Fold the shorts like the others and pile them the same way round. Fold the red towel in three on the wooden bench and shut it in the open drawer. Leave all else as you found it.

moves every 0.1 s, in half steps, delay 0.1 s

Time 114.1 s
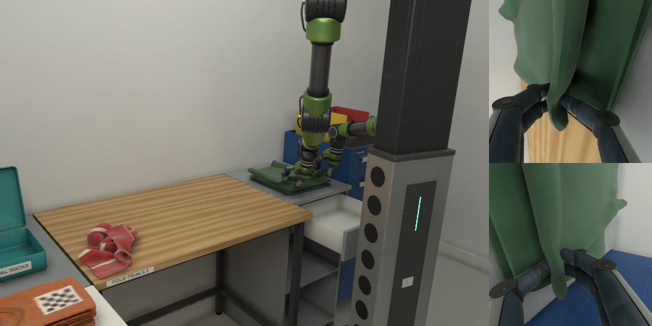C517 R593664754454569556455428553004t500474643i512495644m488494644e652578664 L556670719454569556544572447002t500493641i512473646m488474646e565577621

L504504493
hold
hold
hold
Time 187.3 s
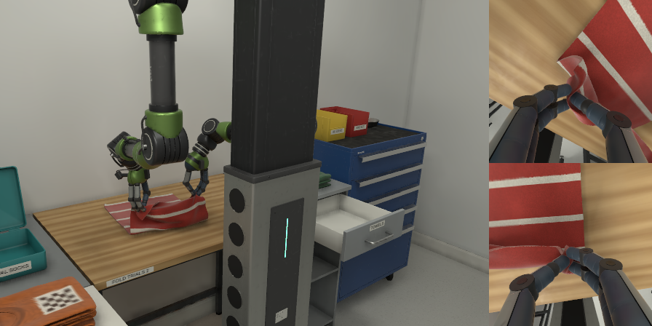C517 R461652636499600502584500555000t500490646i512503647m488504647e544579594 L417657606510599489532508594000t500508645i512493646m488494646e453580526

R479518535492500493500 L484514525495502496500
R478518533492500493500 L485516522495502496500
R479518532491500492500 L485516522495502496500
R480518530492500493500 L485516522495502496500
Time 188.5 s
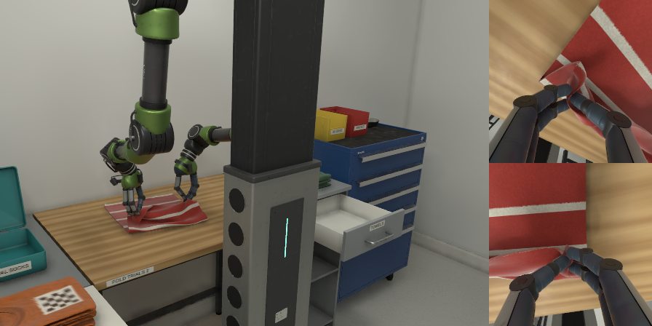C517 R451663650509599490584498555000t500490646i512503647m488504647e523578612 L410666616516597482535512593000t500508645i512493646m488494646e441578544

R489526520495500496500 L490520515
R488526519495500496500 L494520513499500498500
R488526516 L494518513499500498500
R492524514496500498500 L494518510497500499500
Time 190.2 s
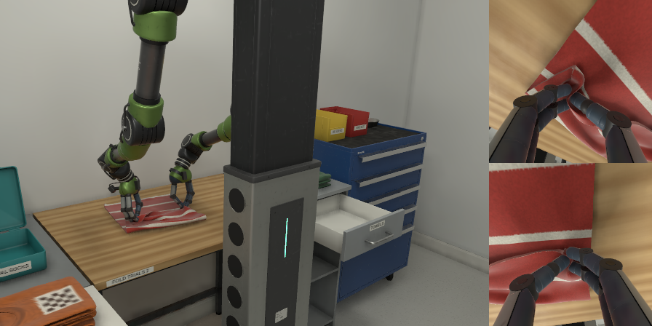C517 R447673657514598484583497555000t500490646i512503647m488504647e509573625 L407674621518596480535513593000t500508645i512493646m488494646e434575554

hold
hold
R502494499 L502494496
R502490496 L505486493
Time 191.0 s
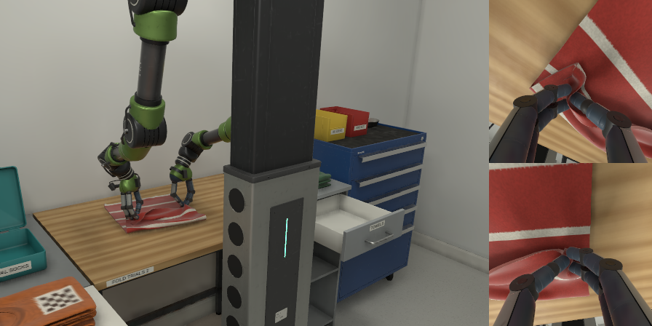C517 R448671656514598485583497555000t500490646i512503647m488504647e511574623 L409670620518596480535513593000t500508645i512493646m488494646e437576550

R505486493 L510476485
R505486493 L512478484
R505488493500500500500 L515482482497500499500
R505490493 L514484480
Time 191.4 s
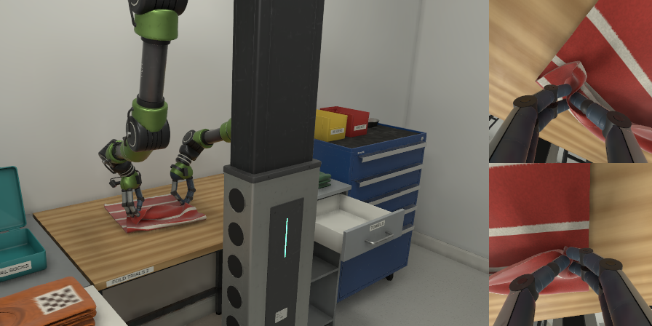C517 R448669655513598484584498555000t500490646i512503647m488504647e513575621 L410667617518596479535513593000t500508645i512493646m488494646e439577546

R507494492 L517490477
R507496489499500498500 L517494474
R509498488 L520496470497502499500
R508498486496500498500 L522498467496502498500
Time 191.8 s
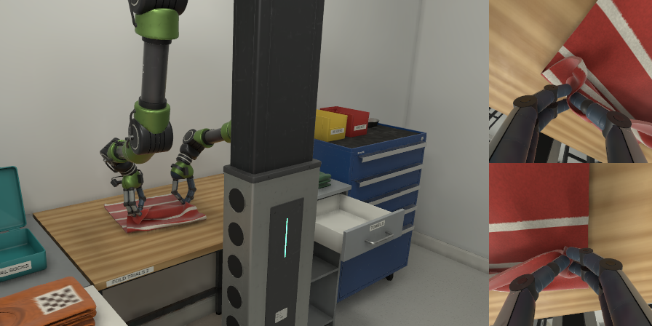C517 R449668654514598483584497555000t500490646i512503647m488504647e514576620 L413666613518596478535514593000t500508645i512493646m488494646e442578542

R508498486 L522498467
R509498488496500498500 L522500467496500498500
R508500491 L516500475
L512500481496500498500
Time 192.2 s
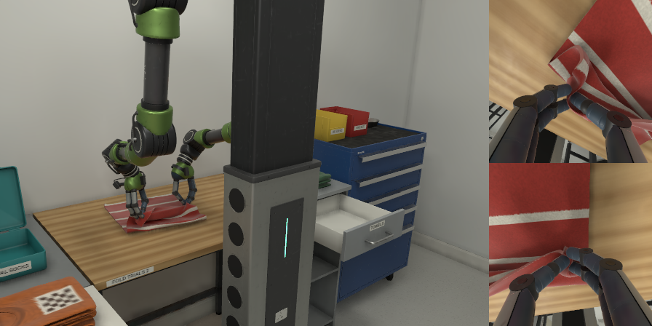C517 R451668652515597482584498555000t500490646i512503647m488504647e515576619 L416666609519595477535515592000t500508645i512493646m488494646e445579538

R502502496499500498500 L506504490
R502506499496500498500 L502508496498500497500
R499510503 L500516500498500497500
R500514504 L497520502
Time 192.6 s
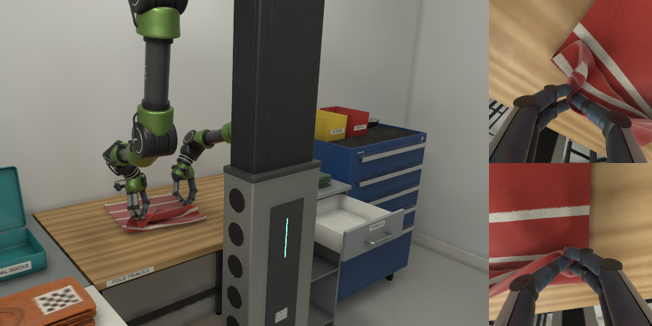C517 R451669651516597480584498555000t500490646i512503647m488504647e514575620 L417667608521595475536516592000t500508645i512493646m488494646e445579539

R498516505499500498500 L494524506497500499500
R498518505498500497500 L494526506497500499500
R497518506 L493528508
R498516508 L492526509499500498500
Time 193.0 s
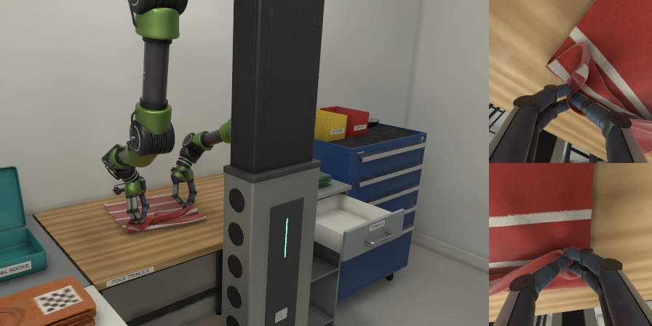C517 R450672652517596479584497555000t500490646i512503647m488504647e511574623 L416671609522594474536517592000t500508645i512493646m488494646e442578542

R498512505 L492518507499500498500
hold
hold
hold
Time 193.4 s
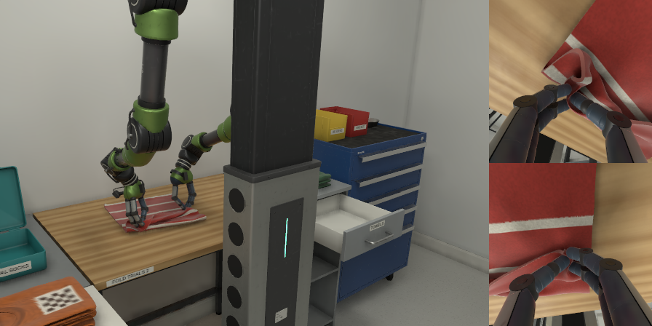C517 R450674653518596479584497555000t500490646i512503647m488504647e509573625 L415673610523594473536517592000t500508645i512493646m488494646e440578545

hold
R503492498 L502494499
R506484494501500502500 L502488499501500502500
R507476489504500502500 L501480497504500502500
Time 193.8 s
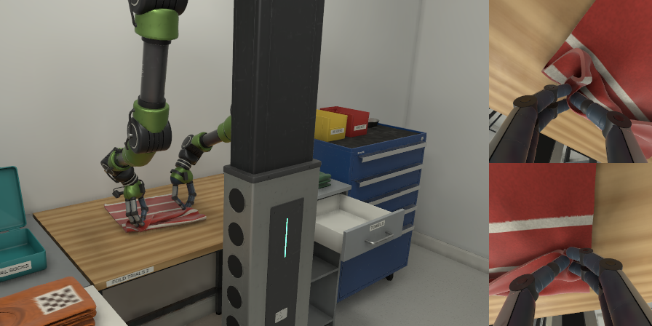C517 R450673653517596479584497555000t500490646i512503647m488504647e510574624 L415673610522594474536517592000t500508645i512493646m488494646e440578545

R510472485505500504500 L502476496
R511470482 L503474494504502502500
R512468481505500504500 L506474494504502502500
R512468481505500504500 L505474493504500502500
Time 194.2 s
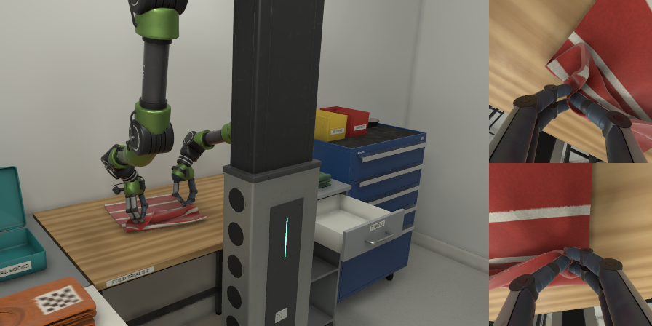C517 R451669651516597481584498555000t500490646i512503647m488504647e514576620 L415669609521595475536516592000t500508645i512493646m488494646e442578542

R514468480506500503500 L507474492504500502500
R514466480506500503500 L507474492505500504500
R515466478 L508474491
R516468475505500504500 L510476490505500504500
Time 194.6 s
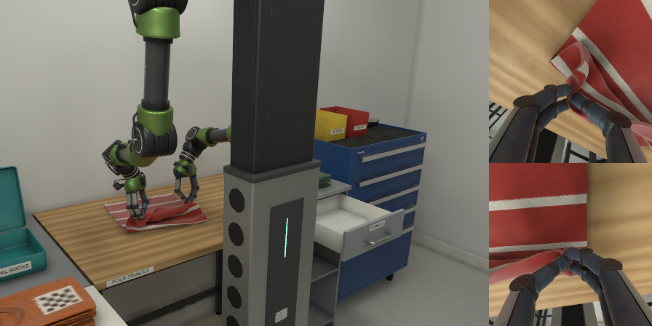C517 R453664648513598484584497555000t500490646i512503647m488504647e521578614 L416665608519596478535515592000t500508645i512493646m488494646e445579538

R517470474505500504500 L511476487505500504500
R517472474505500504500 L513478486
R517472474505500504500 L512480484505500504500
R518474471507500505500 L512482484505500504500
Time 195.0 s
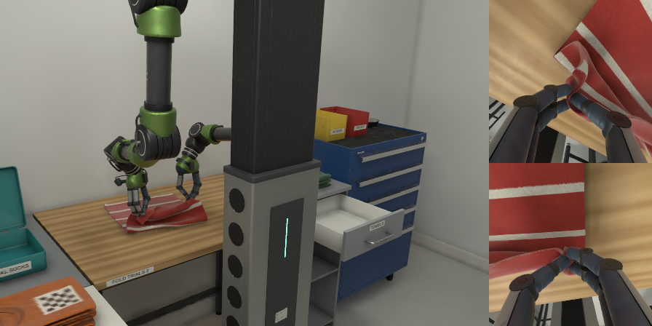C517 R456658644511599487584498555000t500490646i512503647m488504647e528579607 L418661606517597480535513593000t500508645i512493646m488494646e449580533

R520476470507500505500 L512484484505500504500
R522478469507500505500 L513486483505500504500
R522478469506500506500 L515486482505498504500
R521480468507500508500 L516488479506498506500
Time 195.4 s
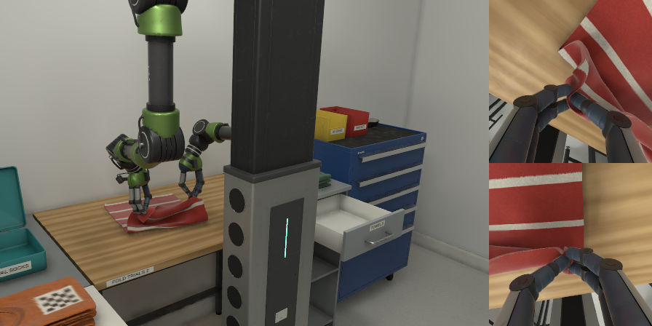C517 R459655640508599491584498555000t500490646i512503647m488504647e533580602 L420659604515597482535512593000t500508645i512493646m488494646e451580529

R522482467507500508500 L518488478506498506500
R522484467508500507500 L518490476506498506500
R522484467507500505500 L519490473505498504500
R522484467507500505500 L518492471506498503500
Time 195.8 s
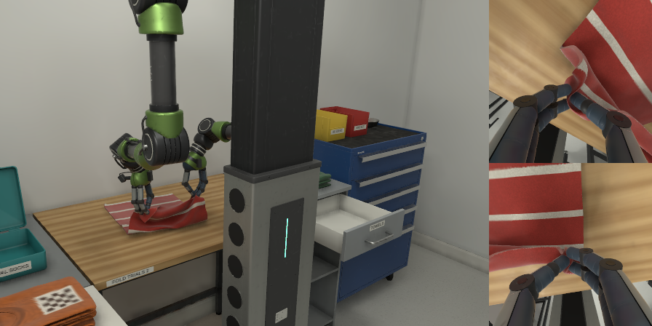C517 R462652634504600495584499555000t500490646i512503647m488504647e543579596 L423657600511598486533510594000t500508645i512493646m488494646e456579522

R523486468506500506500 L518492471506498503500
R523488468506500506500 L518494471506498506500
R522490469506500506500 L519494473
R520492470506500506500 L519496473505500504500
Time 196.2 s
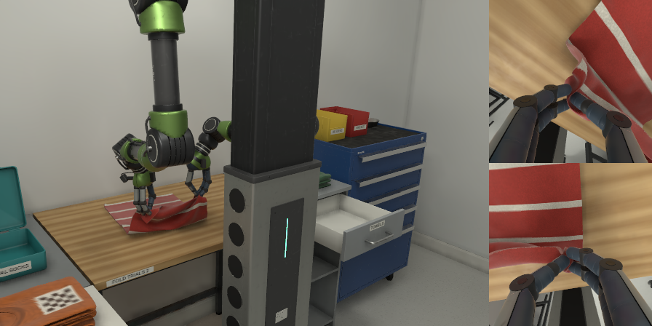C517 R466650629501600499584500555000t500490646i512503647m488504647e550578591 L425656596509599489532508594000t500508645i512493646m488494646e460578515

R520492470505500504500 L517496474505500504500
R519494473505500504500 L517498474505498504500
R518494476505500504500 L517498477
R513496483 L512498484
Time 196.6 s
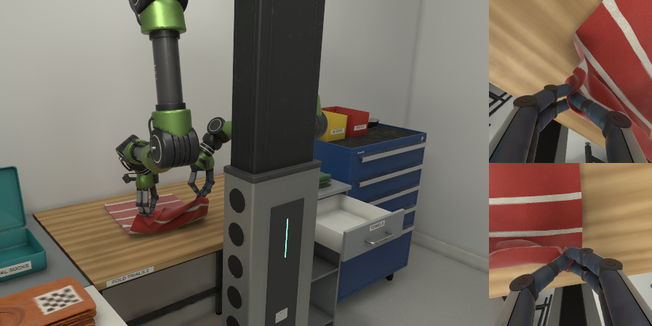C517 R469649625498600502584500555000t500490646i512503647m488504647e556576588 L428656592507599491531506595000t500508645i512493646m488494646e463577510

L507500489503500501500
R502500496
hold
hold
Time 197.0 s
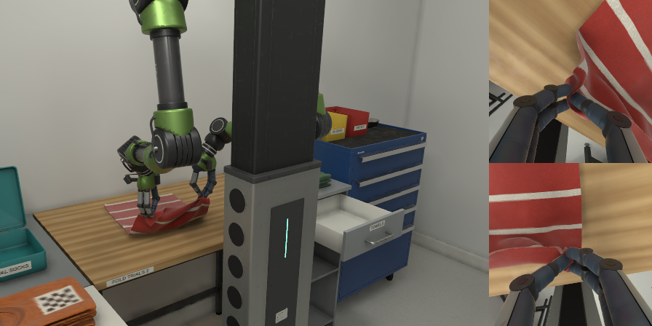C517 R470649624498600502584501555000t500490646i512503647m488504647e557576587 L429656591507599492531505595000t500508645i512493646m488494646e464577508

L500498500
R502498499
hold
L502498499
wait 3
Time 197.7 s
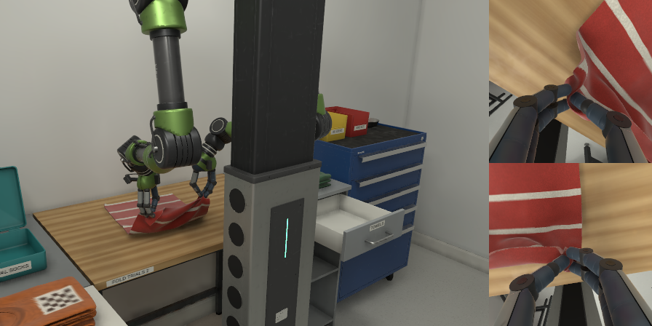C517 R470649624498600502584501555000t500490646i512503647m488504647e557576587 L429656591507599492531505595000t500508645i512493646m488494646e464577508

R503504494503500501500 L504502495
R508510486504500502500 L506506490501500502500
R511516480506500503500 L508510486502498503500
R514518476507500505500 L511514482
R514520476507500505500 L512516481502498503500
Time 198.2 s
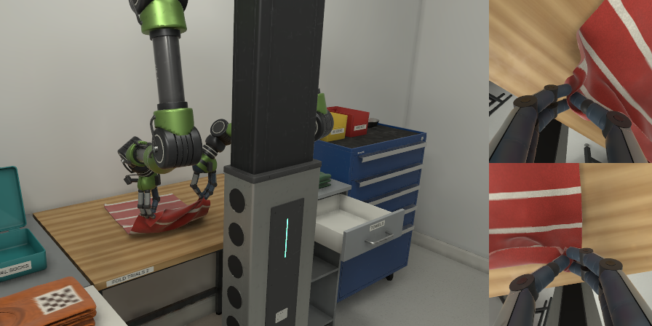C517 R470651622497600504584500555000t500490646i512503647m488504647e560575587 L430657590506600493530505595000t500508645i512493646m488494646e465576507

R516520475506500506500 L511518482504498502500
R516522475506500506500 L510520481504498502500
R517524474507500508500 L510522481504498502500
R517526474508500507500 L511524480502498503500
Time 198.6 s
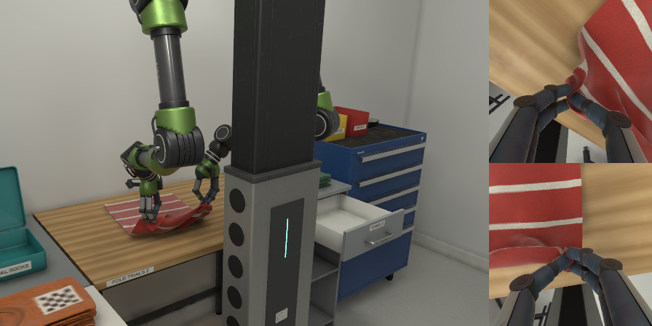C517 R473654618494599508584501555000t500490646i512503647m488504647e566573586 L431660587504600495529504596000t500508645i512493646m488494646e467575504

R519528473508500507500 L511524480503498505500
R517528474508498507500 L511526480505496504500
R517528474508498507500 L510528481
R516528475509500508500 L509528483504496502500
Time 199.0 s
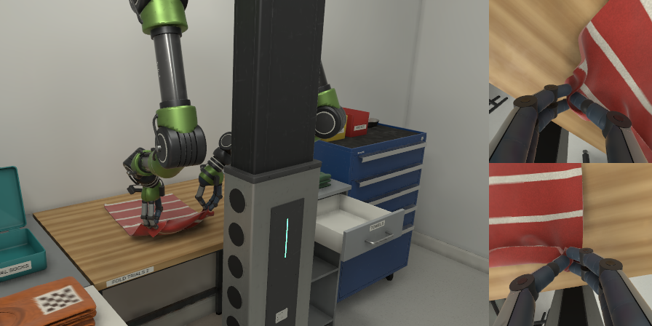C517 R476659614490599513583502555000t500490646i512503647m488504647e571571588 L433664584502600496528503596000t500508645i512493646m488494646e468574501

R516530475509500508500 L509530483
R514530476509500508500 L509532483502496503500
R513528479509500508500 L509532483
R513528479509500508500 L507532484504496502500
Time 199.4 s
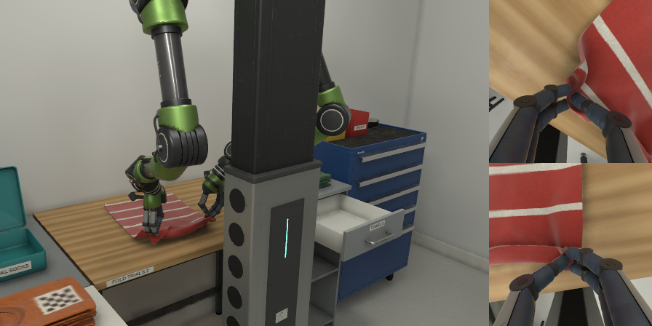C517 R478663610486597518583502555000t500490646i512503647m488504647e575570592 L434669581501600498526502597000t500508645i512493646m488494646e469573500

R512526481509500508500 L506530487
R513524483508500507500 L505528488
R510520485506500506500 L504524491501498502500
R506514490503500505500 L503516494501498502500
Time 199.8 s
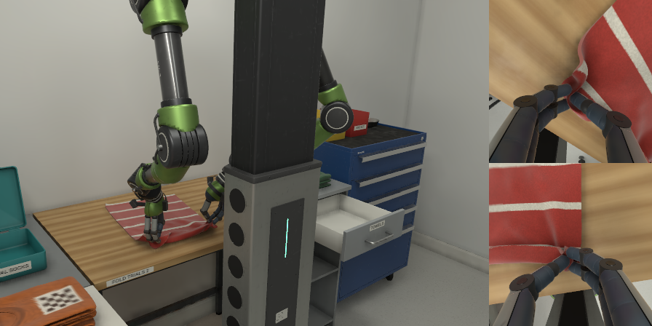C517 R480668608481596523583503555000t500490646i512503647m488504647e578569597 L435674579500600499525501597000t500508645i512493646m488494646e469573500

hold
R501502497501500502500 L501504497
hold
hold
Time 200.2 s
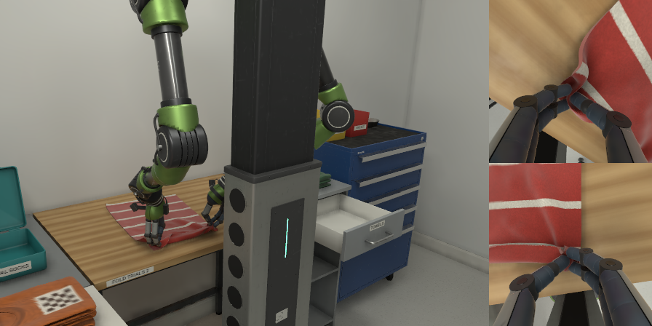C517 R480669607480595524583504555000t500490646i512503647m488504647e578569599 L436676579500600499524501597000t500508645i512493646m488494646e469573500

hold
hold
R500500500
hold
L500500500
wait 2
Lt500482490i500515493m500513493
L500500500t500496496i500501497m500500498
Lt500513500i500486500m500485500
Lt500519501i500480501m500480501
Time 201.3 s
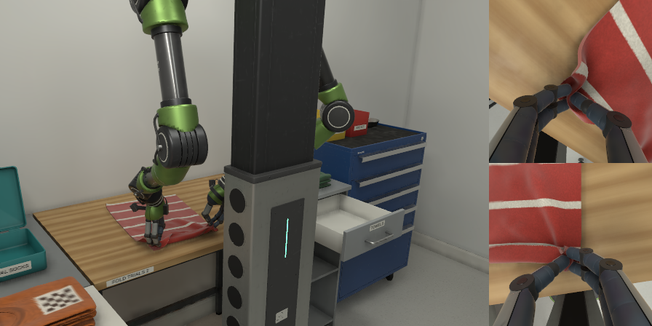C517 R480669607480595524583504555000t500490646i512503647m488504647e578569599 L436676579500600499524501597000t500509644i512492646m488492645e469573500

Lt500521502i500480501m500480501
L500500500t500511501i500489501m500489501
Lt500503500i500497500m500496500
hold
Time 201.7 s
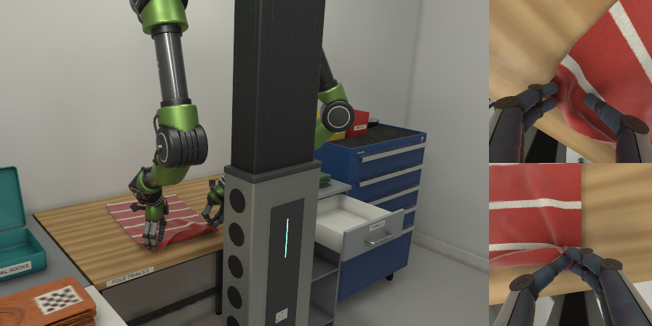C517 R480669607480595524583504555000t500490646i512503647m488504647e578569599 L436676579500600499524501597038t500528645i512473647m488473646e469573500

hold
L500500500
hold
hold
hold
L500502500
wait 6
L501490497503506501500
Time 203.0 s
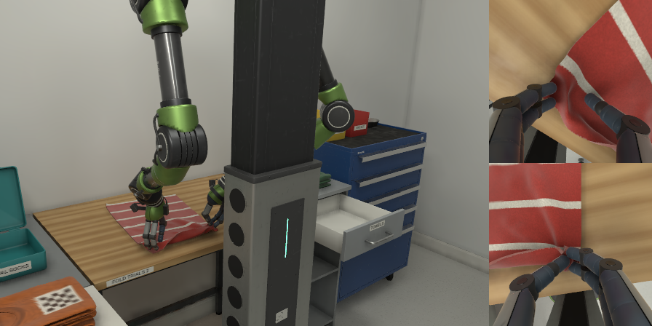C517 R480669607480595524583504555000t500490646i512503647m488504647e578569599 L436676579500600499524501597038t500528645i512473647m488473646e469573500

L502480495504512502500
L501470493504518502500
L501468490504520502500
L501470490505522504500
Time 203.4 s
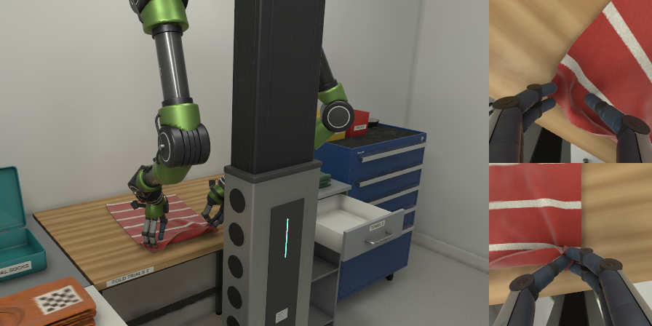C517 R480669607480595524583504555000t500490646i512503647m488504647e578569599 L436672578498600501532499595038t500528645i512473647m488473646e471572498

L502474487505524504500
L501480490505526504500
L501484490506528506500
L503488489504530507500
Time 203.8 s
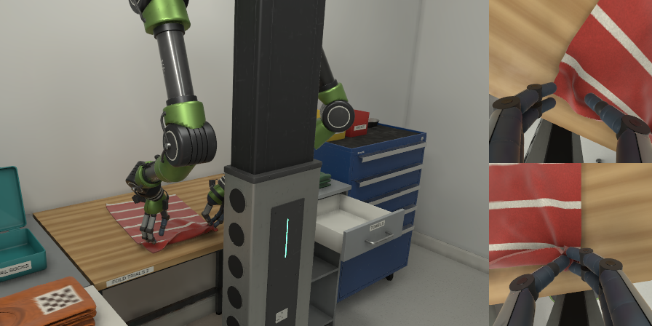C517 R480669607480595524583504555000t500490646i512503647m488504647e578569599 L436669576496600505545498589038t500528645i512473647m488473646e474571497

L503490489505532509500
L503492489505532509500
L502494487505532509500
L503496489503532510500
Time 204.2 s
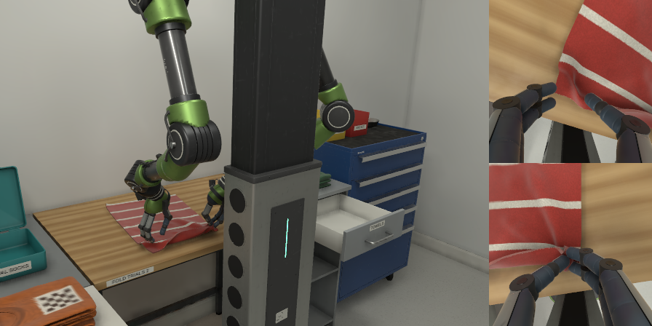C517 R480669607480595524583504555000t500490646i512503647m488504647e578569599 L436667575492599509560498580038t500528645i512473647m488473646e477570497

L501496490502532508500
L501496490502530508500
L501496490504528507500
L504498491504526507500
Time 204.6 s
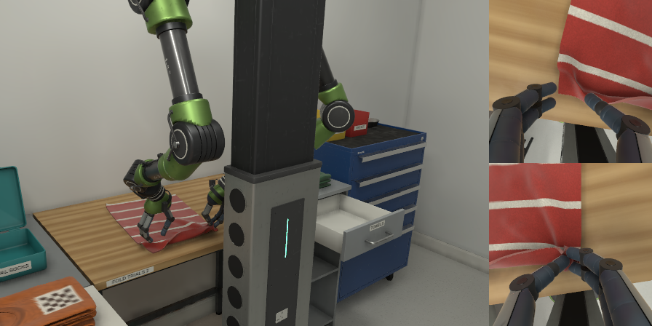C517 R480669607480595524583504555000t500490646i512503647m488504647e578569599 L437667573489599512573500568038t500528645i512473647m488473646e479570497

L502498492504526507500
L502498492504524507500
L501498493503520505500
L502500495502514503500
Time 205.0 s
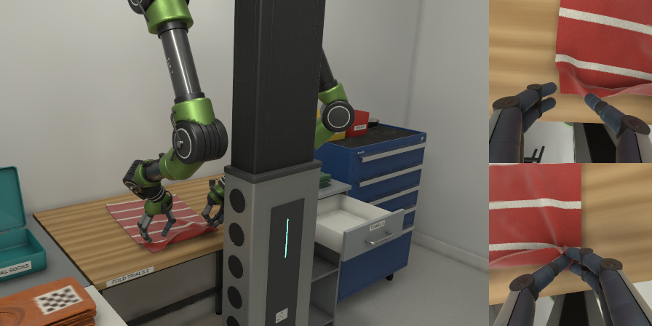C517 R480669607480595524583504555000t500490646i512503647m488504647e578569599 L437666572487598516582501558038t500528645i512473647m488473646e480569497

hold
hold
hold
hold
L501504506498500501500
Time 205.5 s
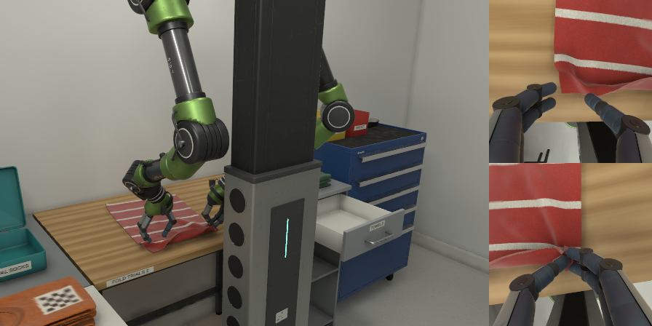C517 R480669607480595524583504555000t500490646i512503647m488504647e578569599 L437666572487598516583502555038t500528645i512473647m488473646e481569497

L505510513497498502500
L507514517494498506500
L508518518494496506500
L507520517495496507500
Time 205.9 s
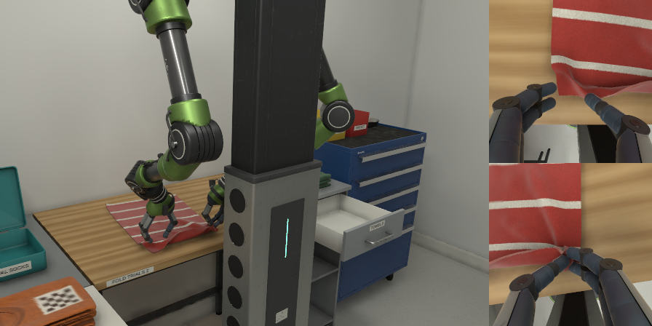C517 R480669607480595524583504555000t500490646i512503647m488504647e578569599 L438668574485598514583505556038t500528645i512473647m488473646e475570495

L506524515495496507500
L505524513
L503526510
L503524505
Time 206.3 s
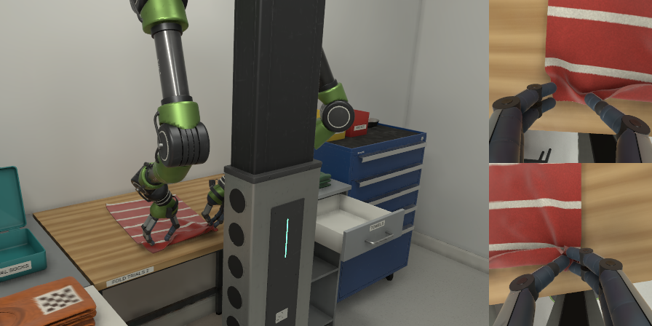C517 R480669607480595524583504555000t500490646i512503647m488504647e578569599 L439672576481598511582509557038t500528645i512473647m488473646e470571495

L502522503
L501516502
hold
hold
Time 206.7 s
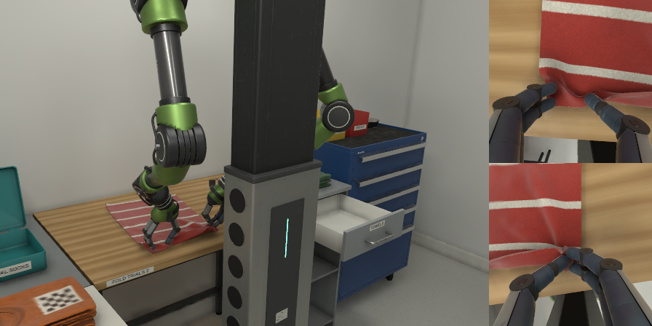C517 R480669607480595524583504555000t500490646i512503647m488504647e578569599 L439675577481598511582509557038t500528645i512473647m488473646e469572496

hold
hold
Lt500501501
hold
hold
L500504500
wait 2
L499502498
Lt500502500
hold
L497504499
Lt500502501
hold
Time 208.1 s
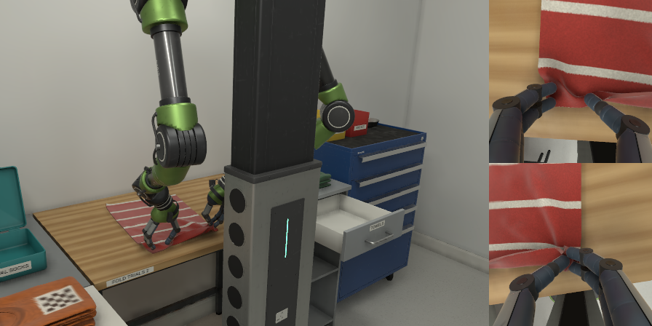C517 R480669607480595524583504555000t500490646i512503647m488504647e578569599 L439675577482598511582509557038t500528645i512473647m488473646e469572496

L500502500t500502501
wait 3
Lt500495500i500505500m500505500
hold
Lt500495500i500505500m500505500
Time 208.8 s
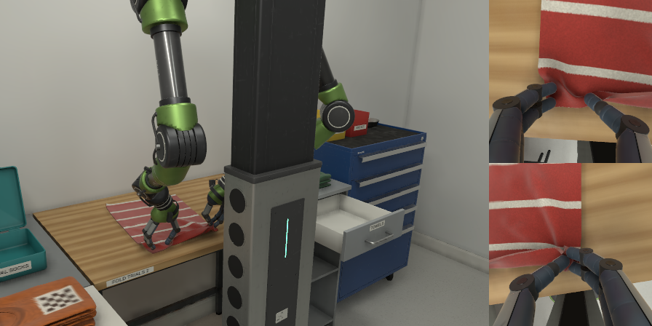C517 R480669607480595524583504555000t500490646i512503647m488504647e578569599 L439675577482598511582509557034t500526646i512475647m488475646e469572496

Lt500495500i500505500m500505500
Lt500495500i500505500m500505500
Lt500495500i500505500m500505500
Lt500495500i500505500m500505500
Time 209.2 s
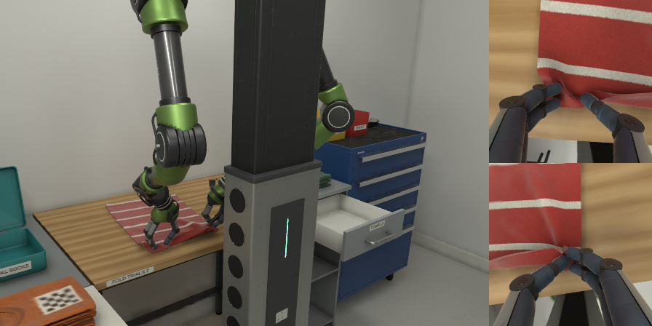C517 R480669607480595524583504555000t500490646i512503647m488504647e578569599 L439675577481598511582509557023t500521646i512481647m488481646e468572496

L499504498t500495500i500505500m500505500
Lt500494500i500505500m500505500
Lt500494500i500506500m500505500
Lt500499500i500506500m500505500
